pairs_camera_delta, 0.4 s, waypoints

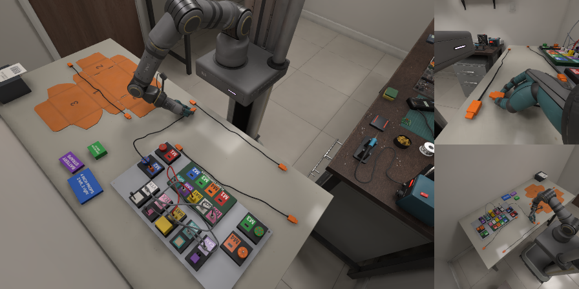R -111 -135 930, 55 9 83, 60 64 -48, 4, tips 17 27 104, 17 51 105, 6 38 53. Base. Camera 696, 5 -57 -82

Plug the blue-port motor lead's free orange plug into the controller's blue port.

position x=-1 y=-6 z=-13 rotation rx=-0.1 ry=+0.0 rz=+0.0 grip=-4 thumb thumb_x=+1 thumb_y=+18 thumb_z=-7 index index_x=+0 index_y=-20 index_z=-9 middle middle_x=+0 middle_y=+0 middle_z=+0 | base forward=+0 left=+0 turn_left=+0.0
